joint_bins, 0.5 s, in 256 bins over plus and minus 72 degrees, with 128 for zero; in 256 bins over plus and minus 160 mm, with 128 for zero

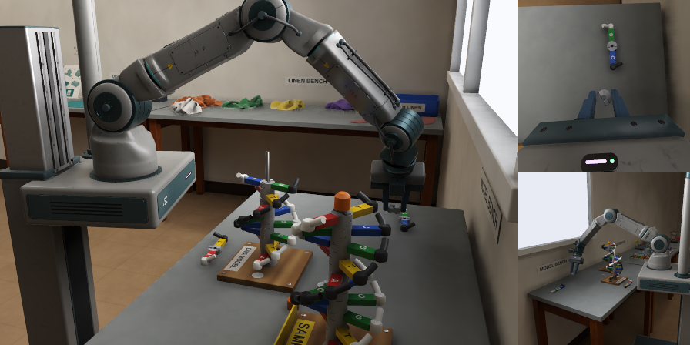R joints 4 56 -2 79 40 50 65, 687 43 877, 8 46 -88, 99 -15 1, 29. Torso joints 564. Base. Camera 489 -999 1253, -11 95 -28, 99 11 -1

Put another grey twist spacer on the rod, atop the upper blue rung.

135 93 124 170 132 125 119 0 128 128 128 128
